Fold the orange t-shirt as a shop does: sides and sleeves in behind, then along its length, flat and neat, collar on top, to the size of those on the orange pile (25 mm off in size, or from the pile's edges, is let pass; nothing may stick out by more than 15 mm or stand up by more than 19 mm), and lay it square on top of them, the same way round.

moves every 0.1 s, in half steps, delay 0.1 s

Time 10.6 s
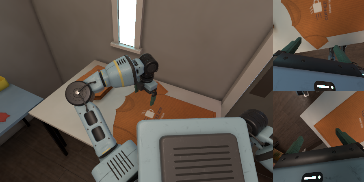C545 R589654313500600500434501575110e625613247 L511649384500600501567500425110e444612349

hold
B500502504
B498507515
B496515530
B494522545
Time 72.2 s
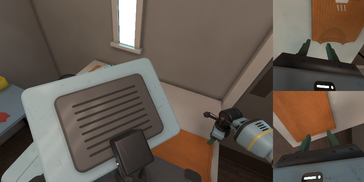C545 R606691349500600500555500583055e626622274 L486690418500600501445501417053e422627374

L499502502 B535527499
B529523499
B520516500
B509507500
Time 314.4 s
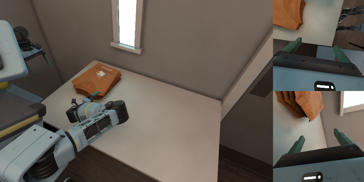C545 R437698421546526585512403523092e479648356 L350651438521597489454500411108e272624415

R490524522500500500490
R489524524
R491524525500500500491
R491526525
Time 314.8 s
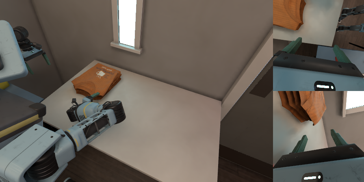C545 R435703426546526585512403523073e475651358 L350651438521597489454500411108e272624415

R489526524500500500493
R490522522
R492518518502498501496
R494516515
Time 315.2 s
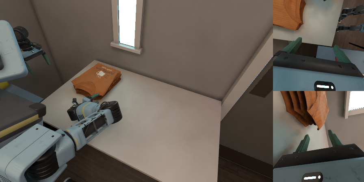C545 R433708431546526585512403523060e470654360 L350651438521597489454500411108e272624415

R496512511499500502500
R497506505
hold
hold
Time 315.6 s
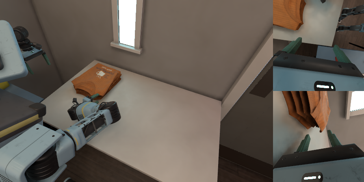C545 R432711433545526585513403523060e468656361 L350651438521597489454500411108e272624415

hold
R501500503501500498500
R503498506
R506498510501500498500
R507496511503500499500
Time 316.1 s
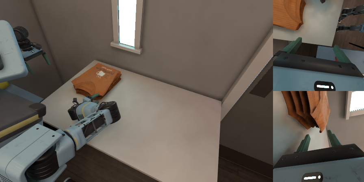C545 R433710434545525585512403522060e468656361 L350651438521597489454500411108e272624415

R506496510
R506498510503500499500
R506498510
R504498509501498498500
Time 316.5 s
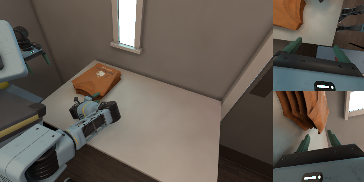C545 R434710436546523586511403520060e468656361 L350651438521597489454500411108e272624415

R506498510502498497500
R506498510504500498500
R504498509
R504498509503500499500
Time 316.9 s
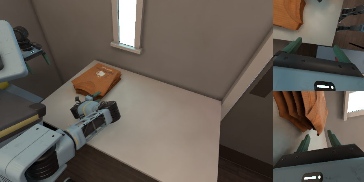C545 R435709438545521586510402519060e468655361 L350651438521597489454500411108e272624415

R506498510
R505500512501500498500
R505498512501500498500
R504498509503498499500
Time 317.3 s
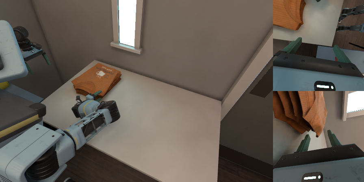C545 R436709441546520587509402518060e467655362 L350651438521597489454500411108e272624415

R506498510
R506500510501500498500
R506500513
R505500512
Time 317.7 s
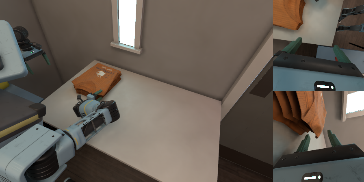C545 R437709443545518587508402517060e467655362 L350651437521597489454500411108e272624415

R505500512503500499500
R505500512
R504500509
R506498510
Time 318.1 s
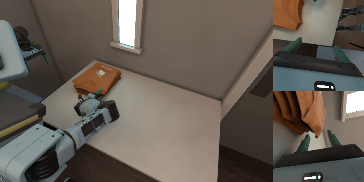C545 R438709445545517587508401515060e466655362 L350651437521597489454500411108e272624415

R505498512
R505498512503500499500
R505500512
R506500510
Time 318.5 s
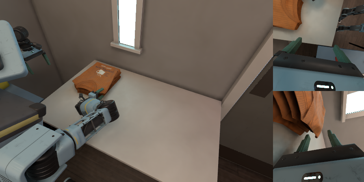C545 R439709448545516588507401515060e466655362 L350651438521597489454500411108e272624415

R506500510
R505500512503498499500
R505498512
R506500510
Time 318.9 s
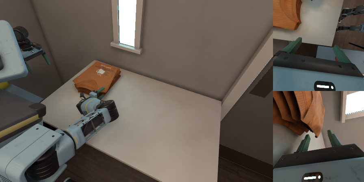C545 R440709450545515588507401513060e465655363 L350651438521597489454500411108e272624415

R506500510
R505500512501500498500
R505500512
R503500511503500499500
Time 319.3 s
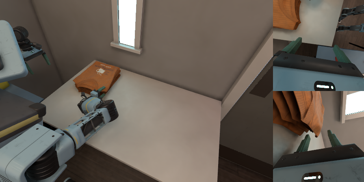C545 R441709452545514588506401513060e465656363 L350651438521597489454500411108e272624415

R503500506
R501500503
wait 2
R500500500
R501500498500498500500
R502500497500496500500
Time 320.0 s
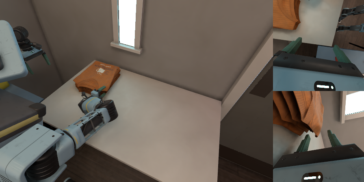C545 R442709453545514588506401512060e464656363 L350651438521597489454500411108e272624415

R503500495500496500500
R504498493500494500500
R507500495500494500500
R509500496499494502500
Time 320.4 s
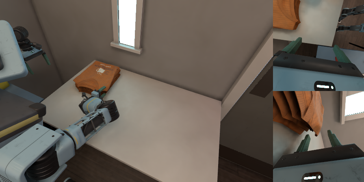C545 R442708452542514590506401512060e467655362 L350651438521597489454500411108e272624415

R511500497500494500500
R512500500500494500500
R510502503500494500500
R509500508500496500500
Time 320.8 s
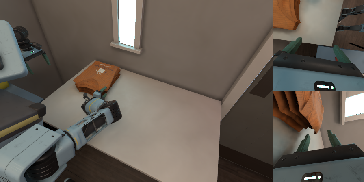C545 R445709452538514592505401513060e470654360 L350651438521597489454500411108e272624415

R509500512
R508498514500498500500
R505498515
R505500512
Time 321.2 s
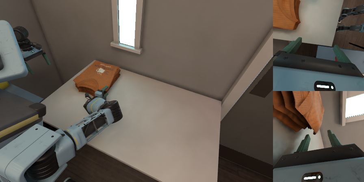C545 R446709454535514592505401513060e470653360 L350651438521597489454500411108e272624415

R502500508
R502500505
hold
R500500500
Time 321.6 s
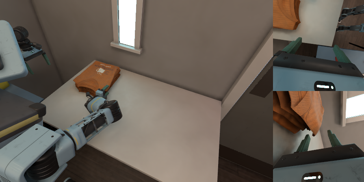C545 R447708456535514593505401513060e470653361 L350651438521597489454500411108e272624415

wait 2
R502500501
R502500504
R503500506
R502502508
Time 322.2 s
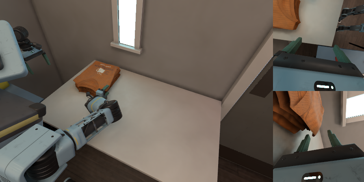C545 R448708456535514593505401513060e470653361 L350651438521597489454500411108e272624415

R502502508
R501500510
R503500511500498500500
R505500512
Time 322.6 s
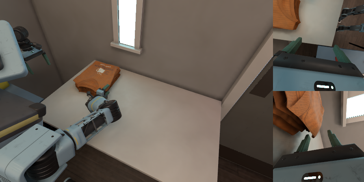C545 R448709458535514593505401513060e469654361 L350651438521597489454500411108e272624415

R506500510
R503500511
R505502512
R502502513
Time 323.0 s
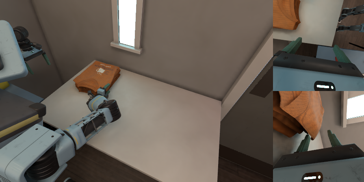C545 R449709461535514593505401513060e468654362 L350651438521597489454500411108e272624415

R502500513
R499500513
R497500510
R494500506
